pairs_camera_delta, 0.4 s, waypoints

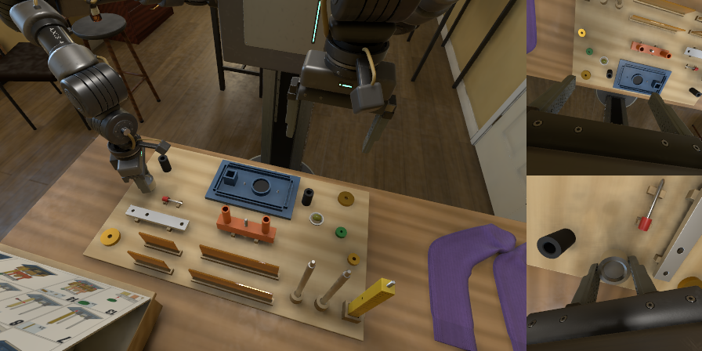R -319 15 726, -3 60 80, 25 77 -58, 43. L 103 -63 423, -2 60 80, -96 -22 14, 110. Base. Camera 1442, 2 -61 -80

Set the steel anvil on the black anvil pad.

R: position x=+1 y=-18 z=-24 grip=-6 | L: position x=+1 y=-1 z=+0 rotation rx=-0.1 ry=+0.0 rz=+0.0 | base forward=+0 left=+0 turn_left=+0.0
